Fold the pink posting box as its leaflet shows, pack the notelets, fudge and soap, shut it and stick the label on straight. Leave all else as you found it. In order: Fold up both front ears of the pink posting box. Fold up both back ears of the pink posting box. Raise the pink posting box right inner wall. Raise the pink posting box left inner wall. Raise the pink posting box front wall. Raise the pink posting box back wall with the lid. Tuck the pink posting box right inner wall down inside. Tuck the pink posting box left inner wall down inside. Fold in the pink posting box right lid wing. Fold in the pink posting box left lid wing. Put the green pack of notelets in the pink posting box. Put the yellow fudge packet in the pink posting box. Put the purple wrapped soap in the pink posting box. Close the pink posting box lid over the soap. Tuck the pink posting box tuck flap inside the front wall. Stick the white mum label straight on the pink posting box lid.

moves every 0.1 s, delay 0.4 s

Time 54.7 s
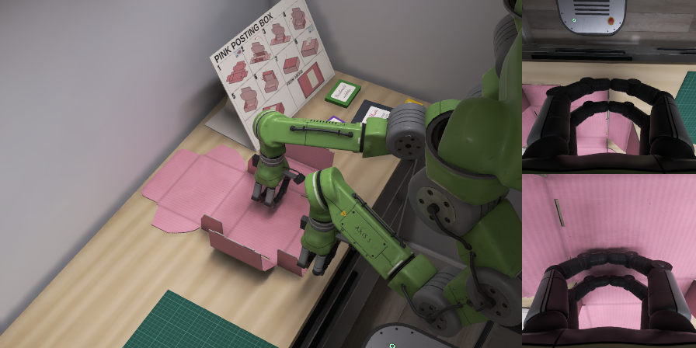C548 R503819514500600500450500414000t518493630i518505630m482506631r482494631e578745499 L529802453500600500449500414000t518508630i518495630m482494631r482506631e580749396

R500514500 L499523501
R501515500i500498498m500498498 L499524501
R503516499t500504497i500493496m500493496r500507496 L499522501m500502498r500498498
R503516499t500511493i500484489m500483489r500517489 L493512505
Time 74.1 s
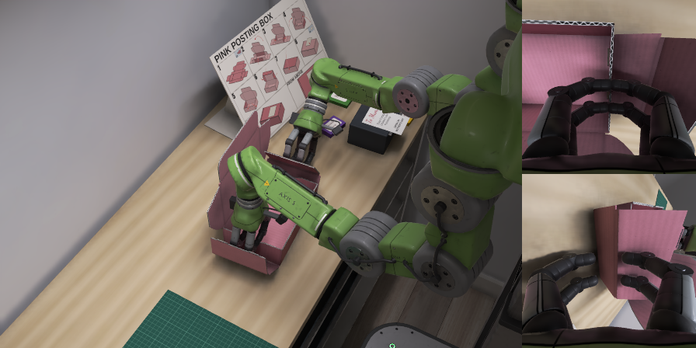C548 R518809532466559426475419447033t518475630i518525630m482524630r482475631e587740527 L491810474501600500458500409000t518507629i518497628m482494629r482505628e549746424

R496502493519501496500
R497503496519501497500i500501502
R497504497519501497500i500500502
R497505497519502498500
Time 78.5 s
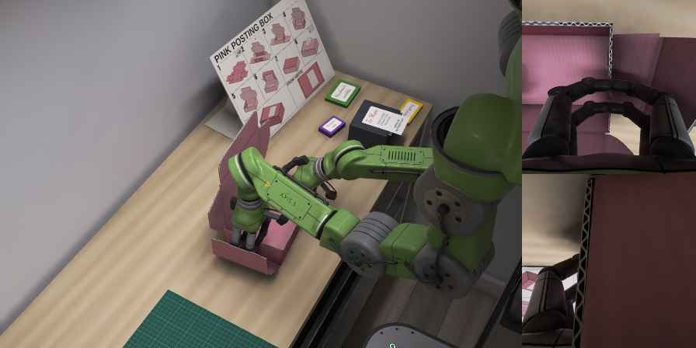C548 R510818526436569533455501411005t518488627i518510627m482511627r482489627e622756490 L491810473501600500458500409000t518507629i518497628m482495629r482505628e549746424

R506518505 L500455499508500497500t501505500i500492501m500494500r500507501
R506517505502500503500 L498455494510500496500t501501500i500497500m500497500r500504500
L490469480511500494500t500504500i500495500m500495500r500505500
R506516504502500503500 L481486465511500493500t500502500i500498500m500498500r500502500
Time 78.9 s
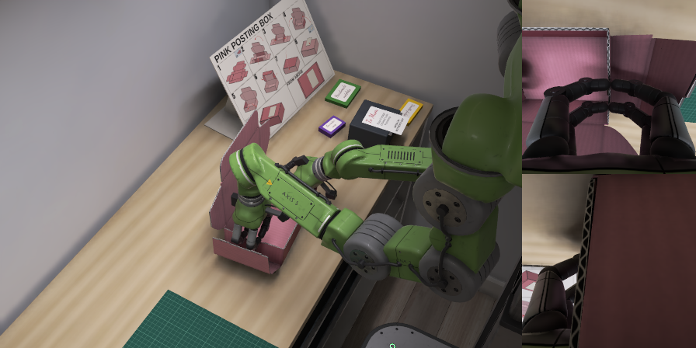C548 R510818526437570533456502410005t518489627i518511627m482511627r482489627e622756490 L492803472501600503458503409004t518511630i518492630m482491630r482509630e551745423

R506515504502500502500 L475498456511500494500t500504500i500496500m500496500r500504500
R505515504 L475504455510500495500t500502500i500498500r500502500
R505514504502500502500 L476508456510500495500t500503500i500496500m500496500r500504500
R505513504501500501500 L479514461510500495500
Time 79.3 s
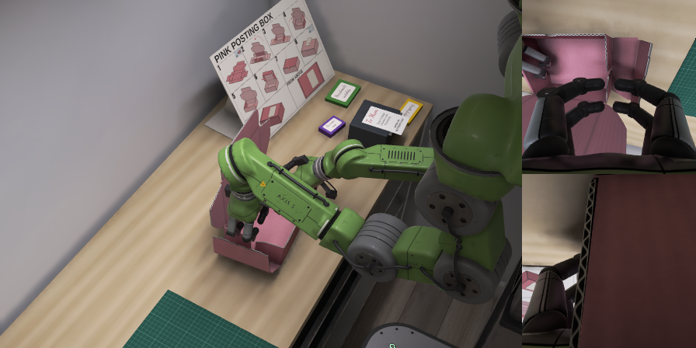C548 R510818526436570532456502410005t518490627i518511627m482511627r482489627e622756490 L490787466507598517459519411013t518514630i518486630m482486630r482514630e551740418

L486526475509500496500
R505512503501500501500 L494537491507500497500
L499542501505500498500
R505511503501500500500 L501540504504499498500
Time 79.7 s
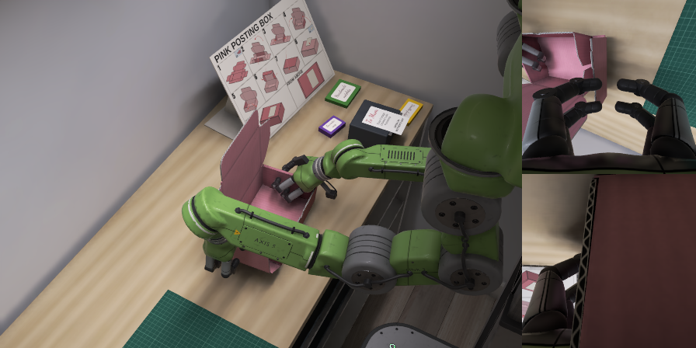C548 R510818526437570532456502410005t518490627i518511627m482511627r482489627e622756490 L480789447515593533461536415019t518518630i518482630m482482630r482517630e546739412

L502526503503499499500
hold
L501501502
hold
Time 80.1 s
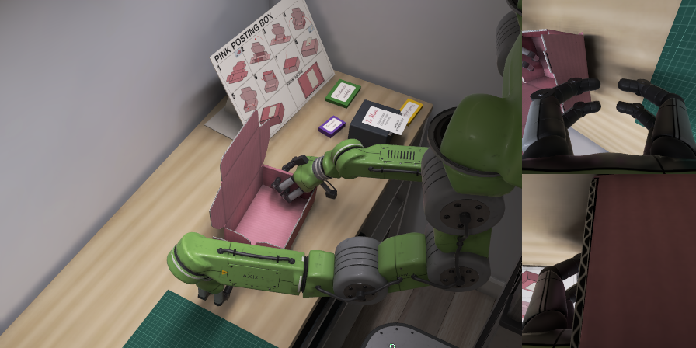C548 R510818526437571532456502410005t518490627i518511627m482511627r482489627e622756490 L478804443520588543463547420021t518519630i518481630m482481630r482519630e542744408

hold
hold
L500501503
hold
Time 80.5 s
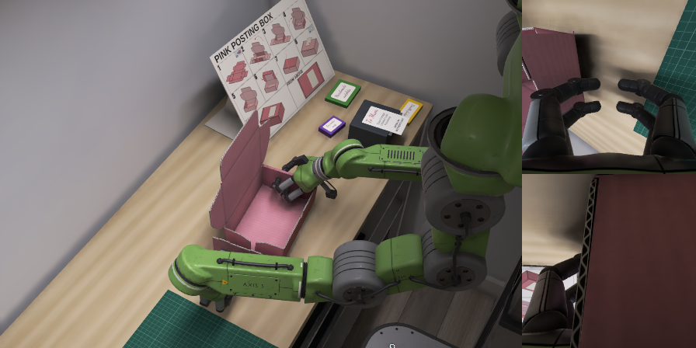C548 R510818526437571533456502410005t518490627i518511628m482511627r482489627e622756490 L478809443520587545464549421021t518519630i518481630m482481630r482519630e542746408

L500500503
L500500502
hold
hold
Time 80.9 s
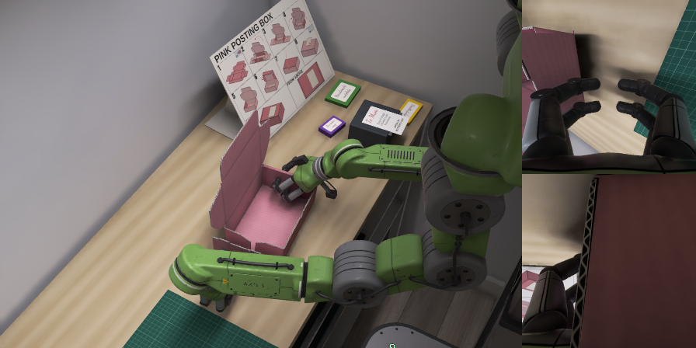C548 R510818526437571533456502410005t518490627i518511627m482511627r482489627e622756490 L478809444520587545464549421021t518519630i518481630m482481630r482519630e542746408

L507499513502500499500t500502500i500498500m500498500r500502500
L514498525505500498500t500503500
L516499529508499496500i500497500m500497500r500503500
L514500527511499495500t500502500
L511502522515500493500t500503500i500497500m500496500r500503500
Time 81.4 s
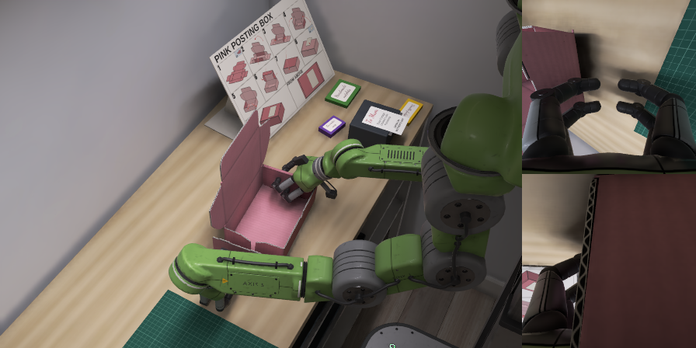C548 R510818526437571533456502410005t518490627i518511628m482511627r482489627e622756490 L478809444520587545463549421021t518519630i518481630m482481630r482519630e541746408

L509503520517500492500m500498500
L508503519518500492500t500503500i500497500m500497500r500503500
L509502521518500492500
L511501525518500492500r500501500
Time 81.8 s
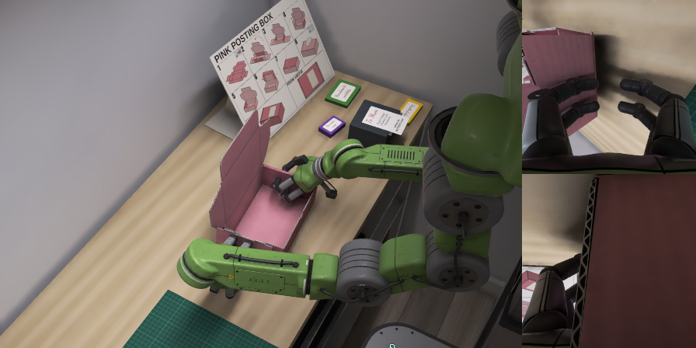C548 R510818526437571533456502410005t518490627i518511628m482511627r482489627e622756490 L484808455523581554467559426027t518521630i518478630m482479630r482522630e544747409

L513499528515500494500m500498501r500501500
L513498527504500499500
L511499524492500505500i500499501
L507500517485499509500
